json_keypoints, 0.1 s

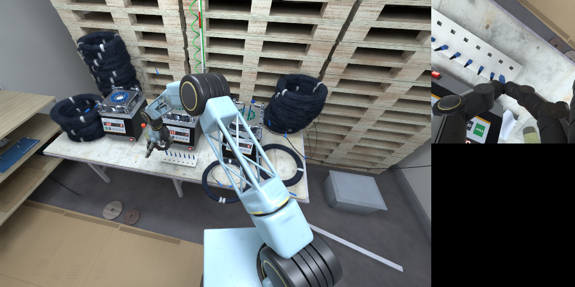R 711 495 148, 0 0 -100, -29 96 0, 0, tips 0 -12 175, 30 107 171, 0 10 177, -30 95 176. Base. Head -2 50. Camera 18 201 989, 65 -2 -76, -4 -100 0
{"arm": {"points": [710.6, 495.0, 268.2, 713.7, 485.6, 148.2, 707.8, 504.8, 148.2], "thumb": [0.0, -11.9, 175.2], "index": [30.3, 107.4, 170.7], "middle": [0.0, 10.1, 177.4], "ring": [-30.3, 94.7, 176.5]}, "base": [0.0, 0.0, 0.000], "head": [-0.037, 0.865]}

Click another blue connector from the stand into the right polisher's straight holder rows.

{"arm": {"points": [707.2, 451.5, 306.0, 712.4, 443.0, 186.0, 706.5, 462.1, 186.0], "thumb": [0.0, -2.2, 170.8], "index": [30.3, 107.7, 170.6], "middle": [0.0, -5.5, 170.2], "ring": [-30.3, 95.4, 175.9]}, "base": [0.1, 0.0, 0.000]}
